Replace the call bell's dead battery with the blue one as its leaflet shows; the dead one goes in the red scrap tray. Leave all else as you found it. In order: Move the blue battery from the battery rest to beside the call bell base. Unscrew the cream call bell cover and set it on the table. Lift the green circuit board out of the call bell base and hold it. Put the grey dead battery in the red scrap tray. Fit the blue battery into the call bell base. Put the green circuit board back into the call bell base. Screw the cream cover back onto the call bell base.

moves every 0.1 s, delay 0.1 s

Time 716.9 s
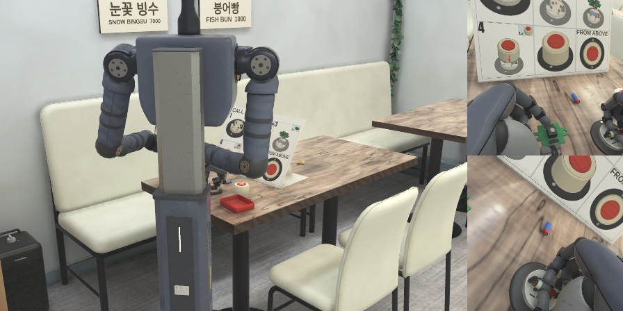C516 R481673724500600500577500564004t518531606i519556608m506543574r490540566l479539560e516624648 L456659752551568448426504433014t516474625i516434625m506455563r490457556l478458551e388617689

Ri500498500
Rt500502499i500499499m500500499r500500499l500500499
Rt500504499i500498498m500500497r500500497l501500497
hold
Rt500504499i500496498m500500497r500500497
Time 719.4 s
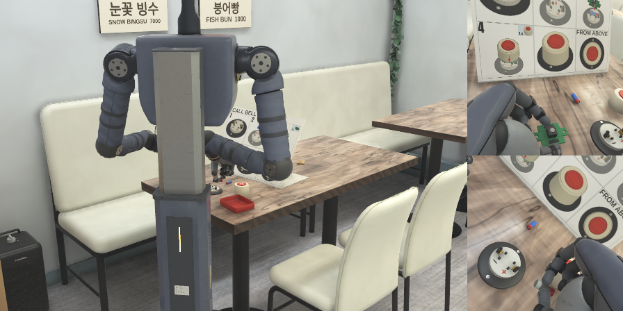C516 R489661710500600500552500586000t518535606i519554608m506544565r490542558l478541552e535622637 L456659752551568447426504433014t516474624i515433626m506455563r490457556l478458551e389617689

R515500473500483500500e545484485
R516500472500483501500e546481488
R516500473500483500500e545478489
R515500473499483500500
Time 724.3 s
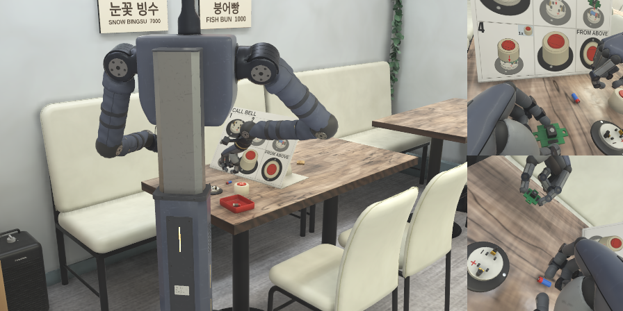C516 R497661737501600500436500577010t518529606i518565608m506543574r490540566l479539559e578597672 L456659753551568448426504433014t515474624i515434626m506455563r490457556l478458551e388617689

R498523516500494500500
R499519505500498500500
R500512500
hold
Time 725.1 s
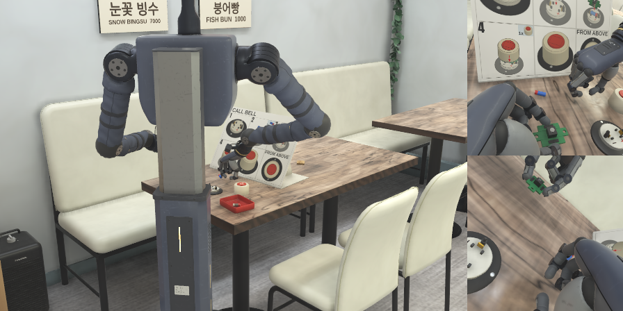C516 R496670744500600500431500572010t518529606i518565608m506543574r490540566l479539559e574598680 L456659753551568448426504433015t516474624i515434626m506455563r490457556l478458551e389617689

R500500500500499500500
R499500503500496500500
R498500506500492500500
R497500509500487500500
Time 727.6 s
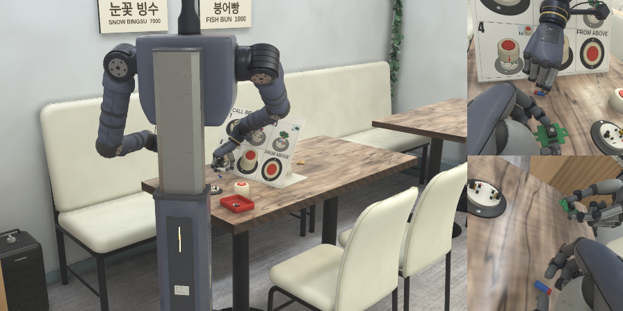C516 R490670766500600500404500471010t518529606i518565608m506543574r490540566l479539559e542588713 L456659753551568448426504433015t515474624i515434626m506455563r490457556l478458551e389617689

R490509505
R490511505
R493511504
R497510502
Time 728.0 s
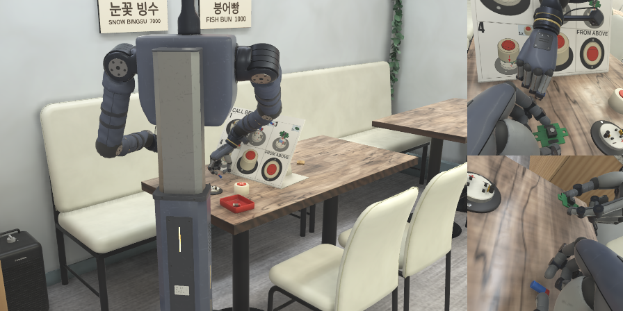C516 R487674768500600500404500471010t518529606i518565608m506543574r490540566l479539559e535589714 L456659753551568448426504433015t515474624i515434626m506455563r490457556l478458551e389617689

R499509501
R500506500
hold
hold
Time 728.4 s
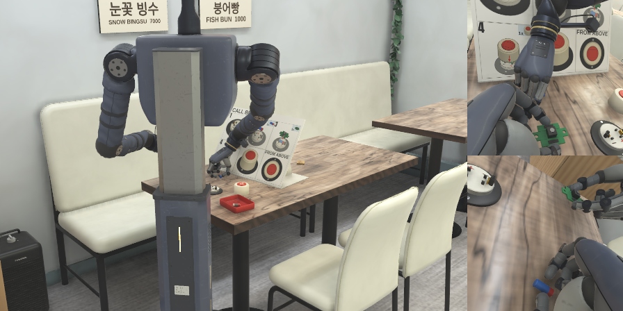C516 R486677769500600500404500471010t518529606i518565608m506543574r490540566l479539559e528589715 L456659753551568448426504433015t515474624i515434626m506455563r490457556l478458551e389617689

Rt500504500i500496500
Rt500505500i500495500
Ri500495500
Ri501495500
Ri501495500
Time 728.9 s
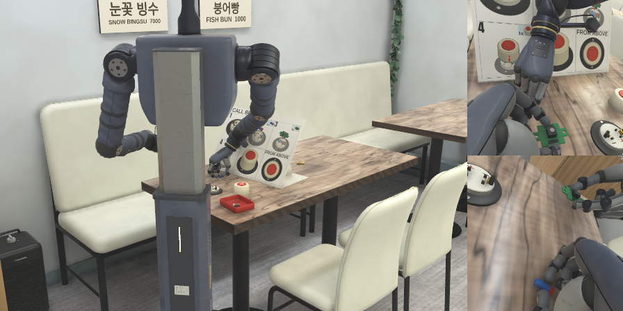C516 R486677769500600500404500471004t518533606i518561608m506543574r490540566l479539559e528589715 L456659753551568448426504433015t515474624i515434626m506455563r490457556l478458551e389617689

Rt500501500i501495500
Rt500502500i500495500
Rt500500499i500499499r500500499
Rt500501499i500499498m500500497r500500497l500500498
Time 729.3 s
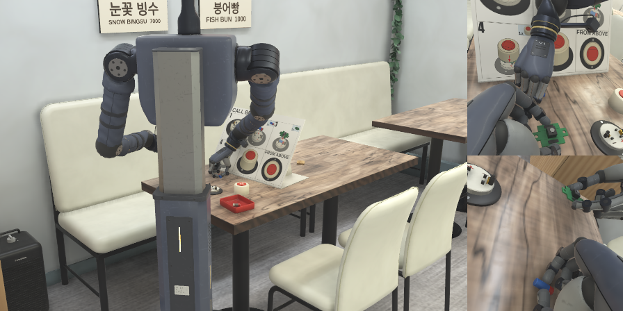C516 R486677769500600500404500471000t518534607i519556609m506543574r490540566l479539559e528589715 L456659752551568448426504433015t515474624i515434626m506455563r490457556l478458551e389617689

Rt500503498i500497498
R500500500m500500497r500500497l500500497
Rt500503499m500500497r500500497
Rl500501498
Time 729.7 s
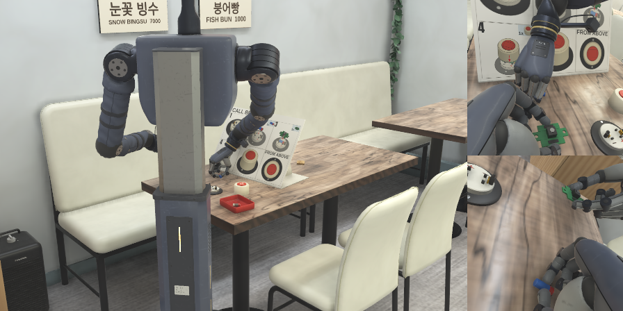C516 R486677769500600500404500471000t517535606i519555608m506543571r490540563l479539557e528589715 L456659753551568447426504433015t515474624i515434626m506455563r490457556l478458551e389617689

R500499500m500500498r500501498
R500496500
R501493500
R501489500
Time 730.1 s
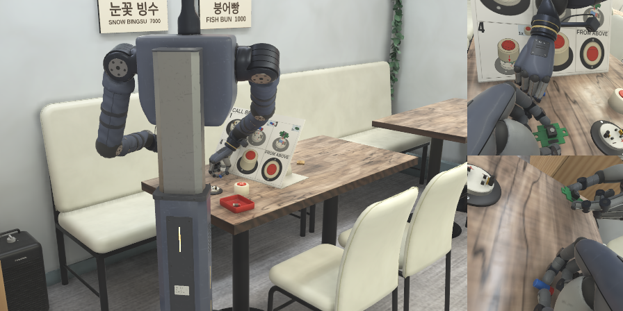C516 R486676769500600500404500471000t517535606i519555608m507544569r490541561l479540555e529589715 L456659753551568447426504433015t515474624i515434626m506455563r490457556l478458551e389617689

R500485500
R500475498500501500500e529492501
R499468495500503500500e538488500
R499472484500508500500
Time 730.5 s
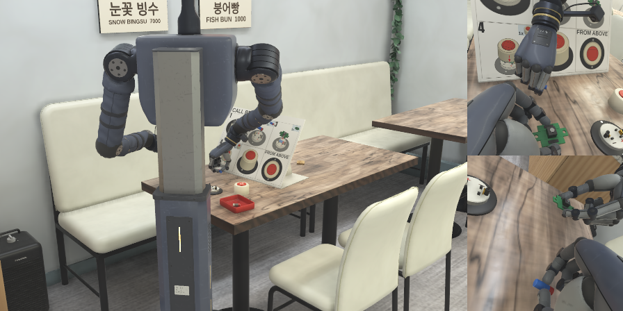C516 R486669769500600500404500471000t517535606i519555608m507544569r490541561l479540555e538587715 L456659753551568447426504433015t515474624i515434626m506455563r490457556l478458551e389617689

R498481473499514500500
R497491467499517501500
R496497467500518501500
R495500467500518501500
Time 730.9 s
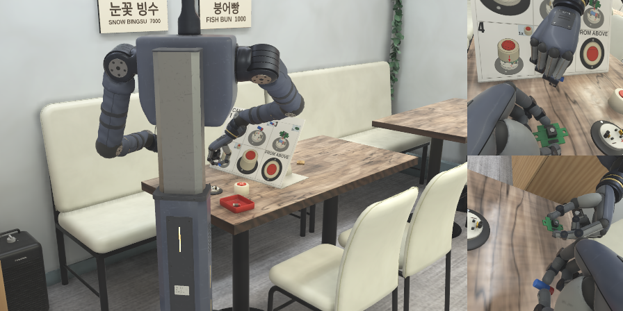C516 R485660759501600500401501489000t517535606i519555608m507544569r490541561l479540555e557585709 L456659752551568447426504433015t515474624i515434626m506455563r490457556l478458551e388617689

R495499468500518501500
R496500467499517500500e522496485
R497500467499517500500
R496500467499518501500
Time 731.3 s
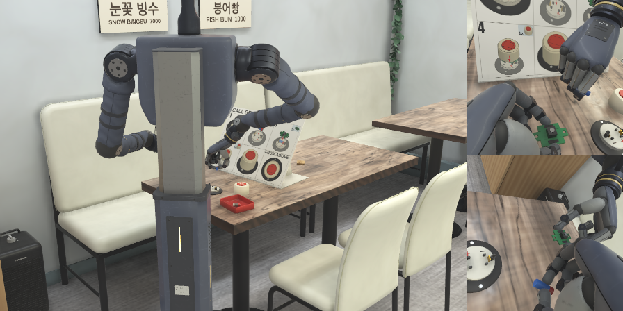C516 R484660745501600500401500515000t517535606i519555608m507544569r490541561l479540555e568585701 L456659753551568447426504433015t515474624i515434626m506455563r490457556l478458551e388617689

R496500467499518501500
R496500469500517500500
R497500473500515500500
R498500479500512500500
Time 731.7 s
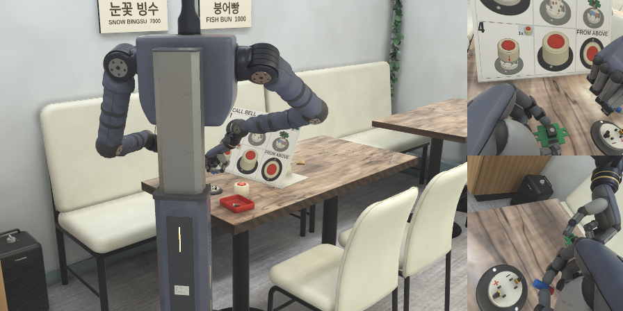C516 R482660731500600500408500540000t517535606i519555608m507544569r490541561l479540555e574589691 L456659753551568447426504433015t515474624i515434626m506455563r490457556l478458551e389617689

R499500486500512500500
R499500493500525499500
R499501498500541499500
R499500499500550500500
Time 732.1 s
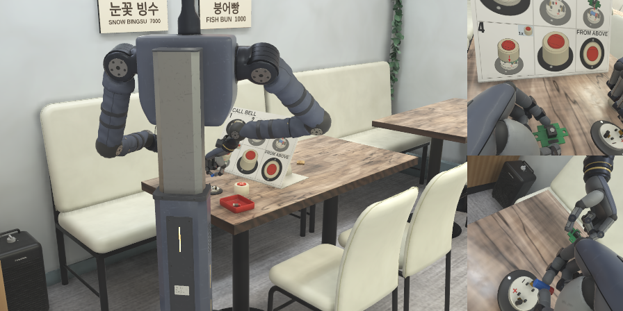C516 R481660725500600500421500562000t517535606i519555608m507544569r490541561l479540555e573598680 L456659753551568447426504433015t515474624i515434626m506455563r490457556l478458551e389617689

R500500500500552500500e462538464
R500500501500552499500
R500500501500551499500
R499501500500551499500e441526481
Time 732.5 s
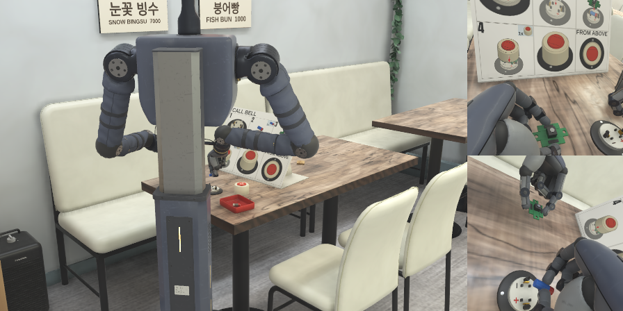C516 R481660725499600499484500599000t517535606i519555608m507544569r490541561l479540555e558614664 L456659752551568448426504433015t515474624i515434626m506455563r490457556l478458551e388617689

R499501500500551498500
R499500500500552498500e436514492
R499501499500548499500
R499509499499530499500
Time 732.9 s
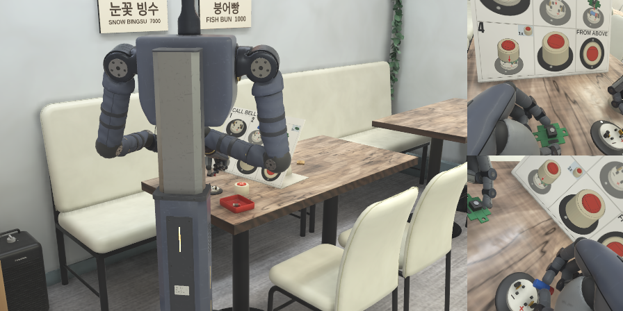C516 R481660725499600500557500582000t517535606i519555608m507544569r490541561l479540555e533623657 L456659752551568448426504433015t515474624i515434626m506455563r490457556l478458551e388617689

R499517500499511499500
R500519500
R499516500
R499509499
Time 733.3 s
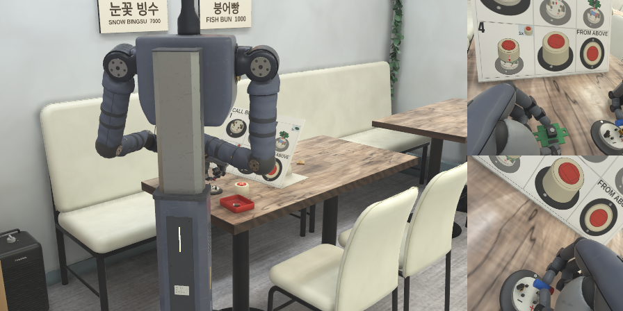C516 R481666725500600500577500564000t517535606i519555608m507544569r490541561l479540555e523624656 L456659753551568448426504433015t515474624i515434626m506455563r490457556l478458551e388617689

hold
R500500500
hold
R501500500500501500500
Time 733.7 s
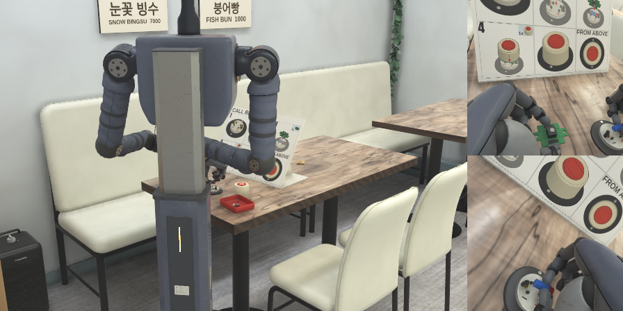C516 R481668724500600500577500564000t517535606i519555608m507544569r490541561l479540555e523624656 L456659752551568448426504433015t515474624i515434626m506455563r490457556l478458551e388617689

R501500499499504499500
R500501499499507499500
R500505499499506499500
R500508499e499500502
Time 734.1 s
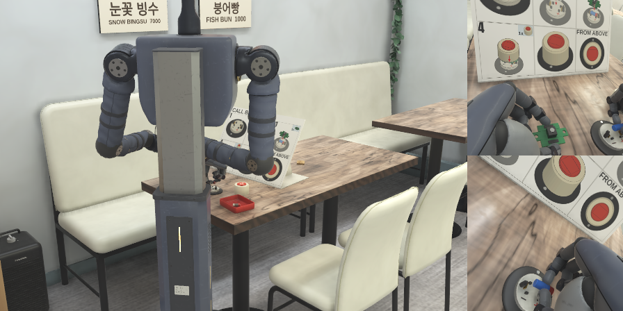C516 R481668724501600499580500560000t517535606i519555608m507544569r490541561l479540555e521624656 L456659752551568448426504433015t515474624i515434626m506455563r490457556l478458551e388617689

R501508500
R501507500
R500505500
R499504500
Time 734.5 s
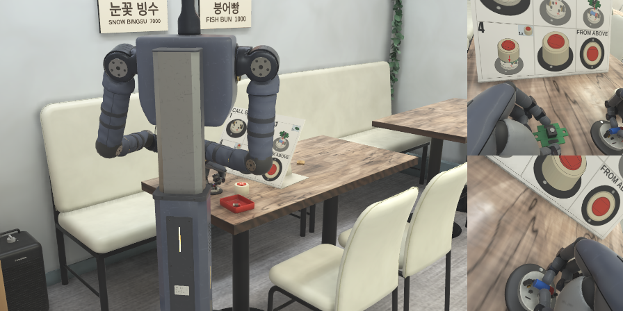C516 R481672724501600498581500558000t517535606i519555608m507544569r490541561l479540555e521624656 L456659753551568448426504433015t515474624i515434626m506455563r490457556l478458551e388617689

R499503500
R500502500
R500502500
R500502500
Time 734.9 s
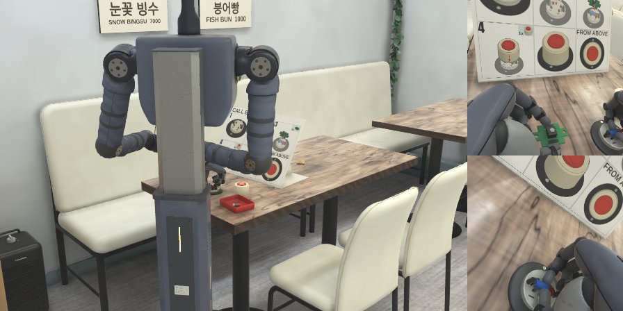C516 R481673724501600498581500558000t517535606i519555608m507544569r490541561l479540555e520624656 L456659753551568448426504433015t515474624i515434626m506455563r490457556l478458551e388617689

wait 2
Rt501501500i500499500
Rt501500500i500499500
Rt500498500i500502500
Rt500497500i500503500
Rt500495501i500504500
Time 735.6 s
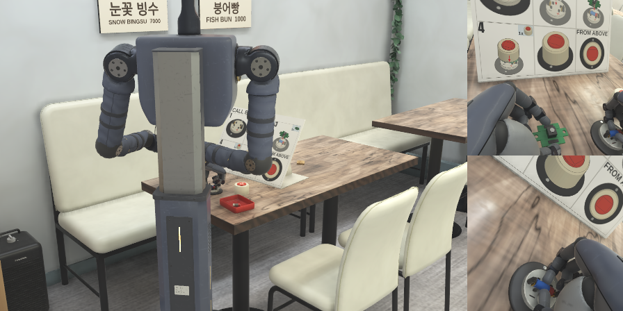C516 R481673724501600498581500558001t517534606i519556608m507544569r490541561l479540555e520624656 L456659752551568448426504433015t515474624i515434626m506455563r490457556l478458551e388617689

Rt500496500i499504500
Rt500499500i499504500
Rt500501499i499503500
R500496500
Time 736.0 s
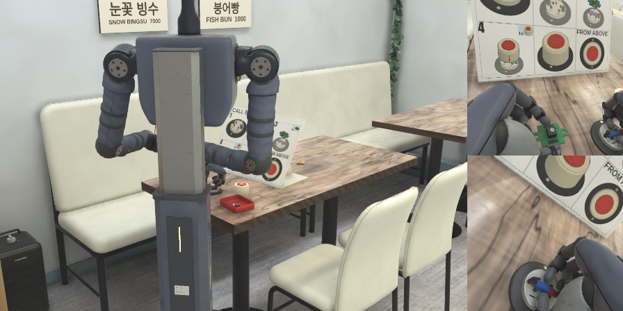C516 R481673724501600498581500558007t517530606i518560607m506544569r490541561l479540555e520624656 L456659752551568448426504433015t515474624i515434626m506455563r490457556l478458551e388617689

R500490500i500502501
R500482500i500502500m500500502r500500502l500500501
R500476500501500500500i500501500r500499503l500500502
R505473500501497501500t500501501m500500504
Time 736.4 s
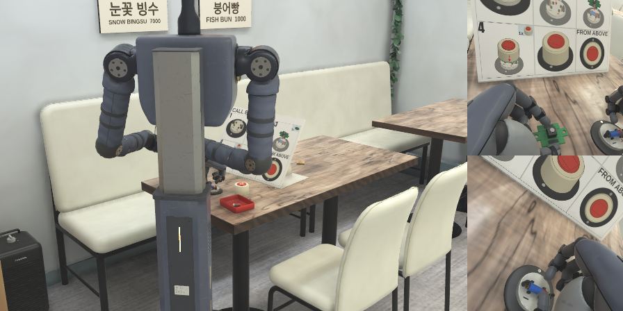C516 R481668724501600498581500558007t517531606i518563608m506543570r490541562l478540556e520624656 L456659753551568448426504433015t515474624i515434626m506455563r490457556l478458551e388617689

R514474498501491501500m500500504r500499503l500500502e524499499
R521481497501486500500e536498497 L505500495
R525491496500484500500e541497495 L513500487
R526497496500483500500r500500501l501499502 L521500476
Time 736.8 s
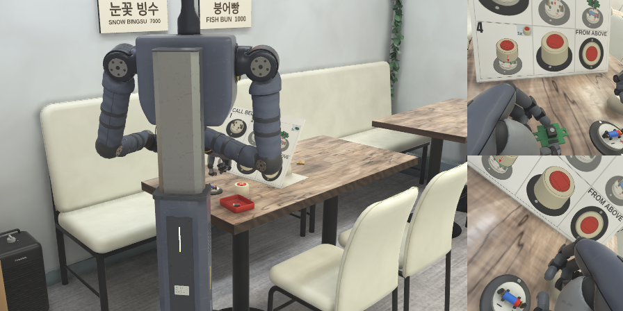C516 R487659723500600500572500570007t517532607i518563608m507543574r491540565l478540558e529623656 L457659751551568448426504433015t515474624i515434626m506455563r490457556l478458551e389617688

R525499496500483500500 L528499466
R525500496500483500500 L533499461
R525500496500483500500 L535499460
R525500497500484500500 L531502465
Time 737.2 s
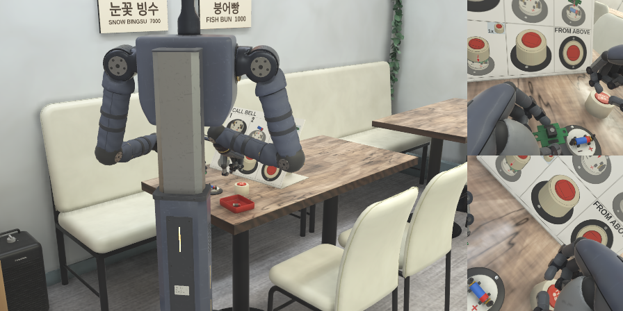C516 R498658722501600500552500586006t517532607i518563608m507543574r491540566l479539560e547620652 L469659737551568448426504433015t515474624i515434626m506455563r490457556l478458551e390620678

R524500497500485501500 L524506473
R519500497500487501500 L515511483
R513500498500490500500e526485498 L508515491
R508500499500482500500e529480503 L502514497
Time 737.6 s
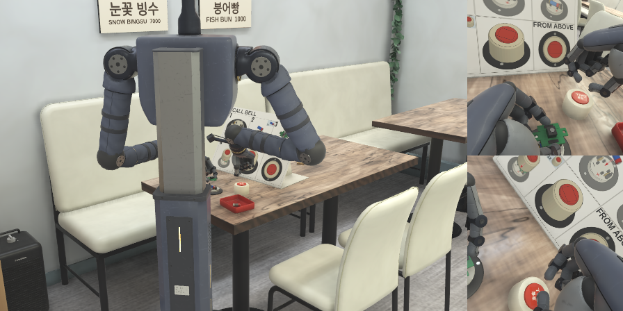C516 R507658720500600500533500594006t517532607i518563608m507543574r491540566l479539560e564613648 L479663726551568448426504433015t515474624i515434626m506455563r490457556l478458551e394622670

R504500500500464500500e542468509 L500507499
R501500500500451500500e548459515
R501500500500446500500
R500500499500447501500
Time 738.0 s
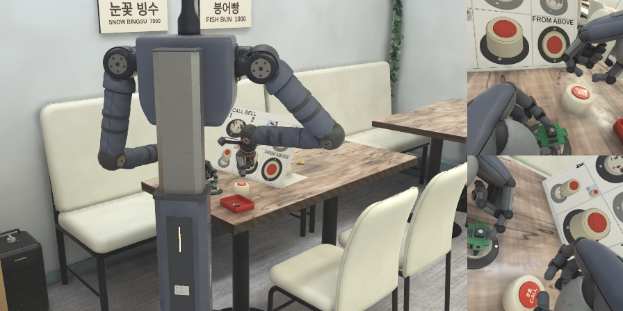C516 R509658720501600500478500598006t517532607i518563608m507543574r491540566l479539560e579601652 L479665726551568448426504433015t515474624i515434626m506455563r490457556l478458551e395622669

R500499500499451501500
R500499500499454501500
R500499501500459501500
R501500501500462501500
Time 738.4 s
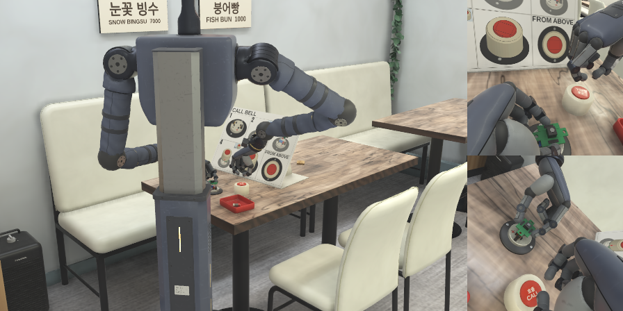C516 R509658720501600500419501559006t517532607i518563608m507543574r491540566l479539560e591584664 L479665726551568448426504433015t515474624i515434626m506455563r490457556l478458551e395622669

R501500501500463501500e499473540 L500500500
R500500502500464500500
R499500501499464500500
R499500500499461500500
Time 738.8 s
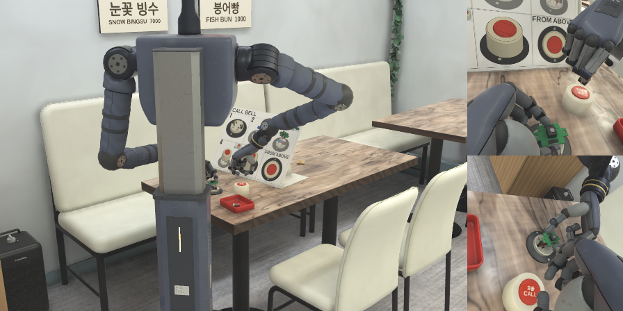C516 R509658720501600501400501510006t517532607i518563608m507543574r491540566l479539560e592573680 L479665726551568448426504433015t515474624i515434626m506455563r490457556l478458551e395622669

R499499500500455500500
R499500500500449500500
R499500500499445500500e469504538
R499500501499445500500
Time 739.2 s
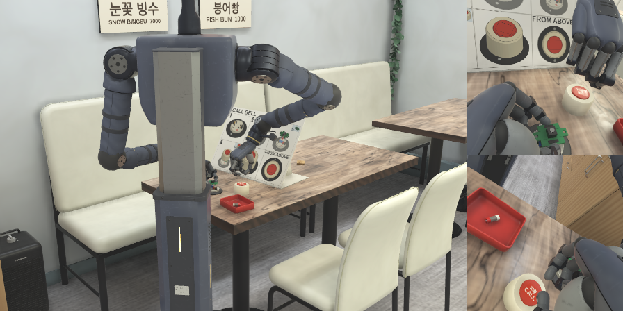C516 R509658720500600501417500444006t517532607i518563608m507543574r491540566l479539560e584575691 L479665726551568448426504433015t515474624i515434626m506455563r490457556l478458551e395622669

R500500501500445499500e464499538
R500500500500445499500
R500500500500445499500
R500500500500445499500e464495527
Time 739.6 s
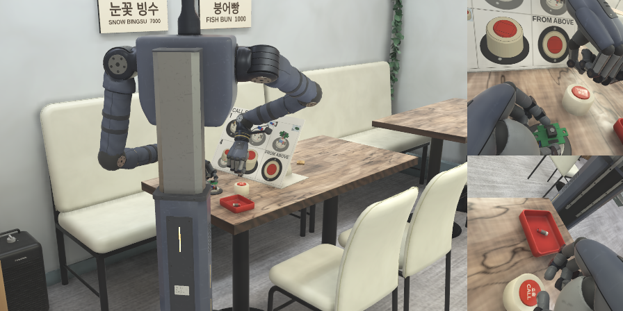C516 R509658720499600500483500401006t517532607i518563608m507543574r491540566l479539560e570575707 L479665726551568448426504433015t515474624i515434626m506455563r490457556l478458551e395622669

R500500500501445499500
R500500500501450498500
R500500500500469498500
R501500501500489499500
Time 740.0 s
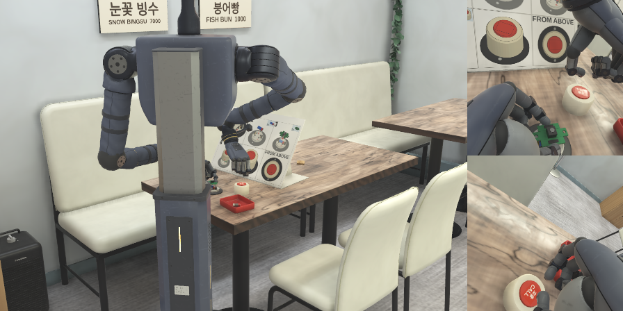C516 R509658720500600500554500416006t517532607i518563608m507543574r491540566l479539560e557573716 L479665726551568447426504433015t515474624i515434626m506455563r490457556l478458551e395622669

hold
hold
L501501500499499500500
L501501501
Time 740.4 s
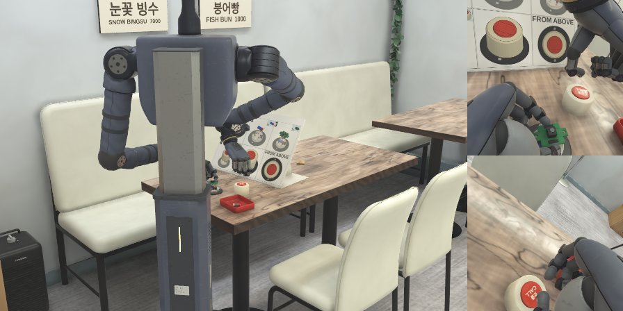C516 R509658720500600500557500418006t517532607i518563608m507543574r491540566l479539560e555573717 L479665726551568447426504433015t515474624i515434626m506455563r490457556l478458551e395622669

L501502501
L501503500
L500504499
L500504500
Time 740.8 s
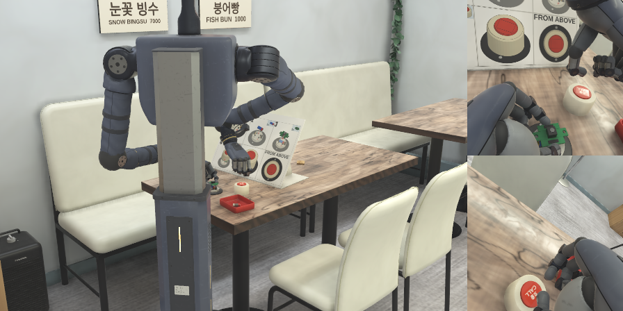C516 R509658720500600500557500418006t517532607i518563608m507543574r491540566l479539560e555573717 L479666726552568447427503432015t515474624i515434626m506455563r490457556l478458551e395622670

L500503500
hold
hold
L500500500502500502500
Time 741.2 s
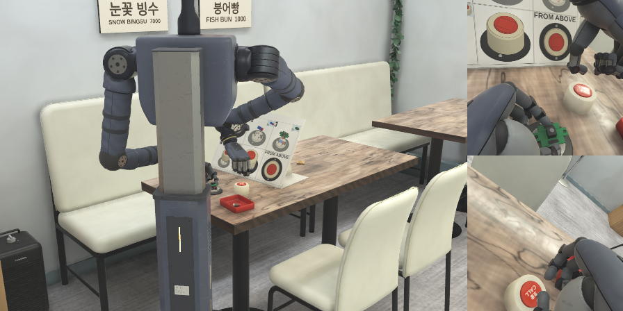C516 R509658720500600500557500418006t517532607i518563608m507543574r491540566l479539560e555573717 L479667726552568447427503432015t515474624i515434626m506455563r490457556l478458551e396622670

L500500500505501503500
L500502499
L500503499
hold
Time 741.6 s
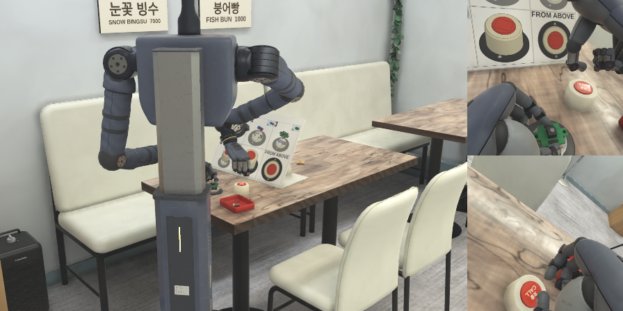C516 R509658720500600500557500418006t517532607i518563608m507543574r491540566l479539560e555573717 L479668726549571450426504433015t515474624i515434626m506455563r490457556l478458551e395622669

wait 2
Rt500497504i499504506m499500504
Rt500485513i499517515m499504521
Rt500472518i501532517m498525543
Rt500463512i503534510m498549546
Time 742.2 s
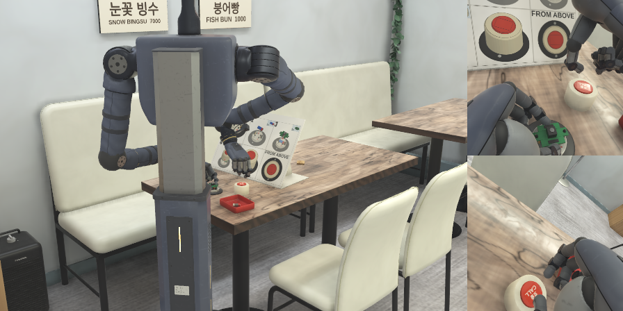C516 R509658720500600500557500418020t518524615i517574619m506544587r491540566l479539560e555573717 L479668726549571450426504433015t515474624i516434626m506455563r490457556l478458551e395622669

Rt499470504i506523502m500558529
Rt498483499i506509499m502537509
Rt498493499i504505499m502520500
hold
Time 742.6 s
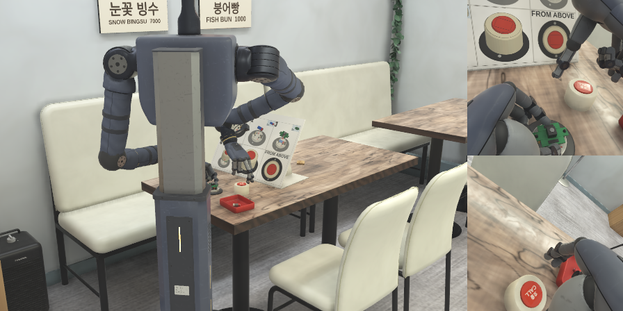C516 R509658720500600500557500418096t516489623i523603625m505600625r491540566l479539560e555573717 L479668726549571450426504433015t515474624i516434626m506455563r490457556l478458551e395622669

hold
Rt500504501i500493501m500495500 Lt500495499i500506498
Rt500506501i500496501m500495500 Lt500499500i500501500
Rt500508501i500494501m500495500 Lt500501500i500499500
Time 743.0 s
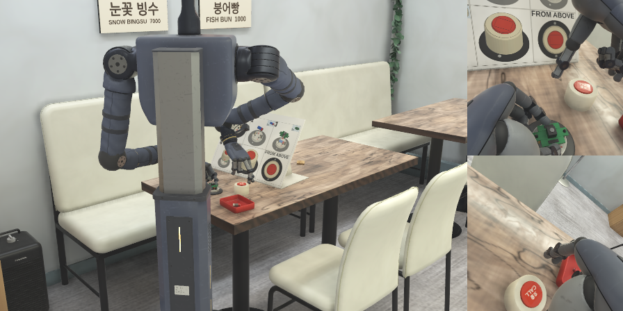C516 R509658720500600500557500418096t515490624i524601625m506603625r491540566l479539560e555573717 L479668726549571450426504433015t515474624i515434626m506455563r490457556l478458551e395622669

Rt500504501i500498500m501500500 Lt500502500i500497500
Rt500507501i500496500m500496500l500500499 Lt500504500i500496500
Rt499501500i500500499m500498500l500499500 Lt500506500i500492500m500500502r500501501l500501501
Rt500506501i500498501m500497501 Lt500506500i500492500m500501506r500500503l500500503
Rt500498499i500499500m500499500 Li500495500m500502507r500502506l500501504
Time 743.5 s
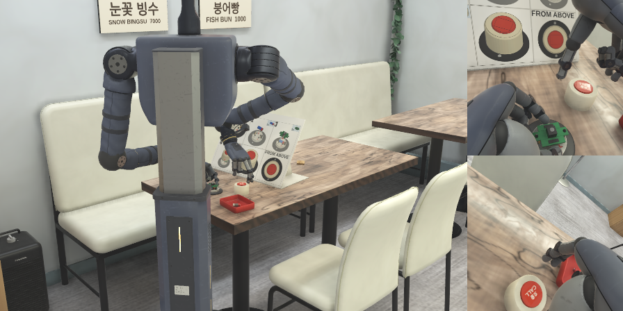C516 R509658720500600500557500418084t515499625i524597625m506598625r491540566l479539559e555573717 L479668726549571450426504433021t515478624i515429626m506455563r490457556l478458551e395622669

Ri500499500 Lm500501507r500501503l501502506
Lm500500506r500503504
R499503500t500504500i500496500m500495500 L500498500r500501505l500501502
R499510500 L500491500l500500502
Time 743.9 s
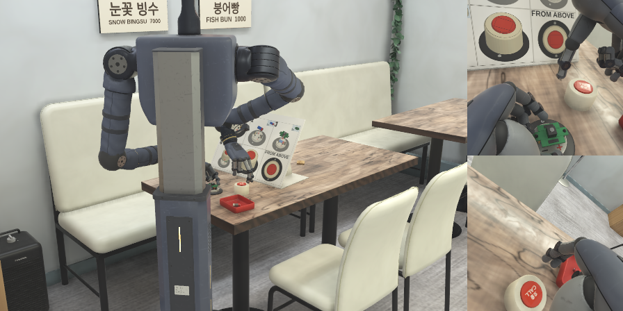C516 R509658720500600500557500418085t515497624i524596625m506597625r491540566l479539560e555573717 L479668726549571450426504433027t515482624i515424626m506457571r490459561l479460557e395622669

R499516500t500506500i500495500m500495500 L498484501m500500501r500500502
R499519500i500496500m500496500 L495478503499499500500r500500501e496499498
R499519500t500506500i500498500l500501499 L486477507498497499500l501501501
R500517500t500501500l500501500 L471484515496495497500
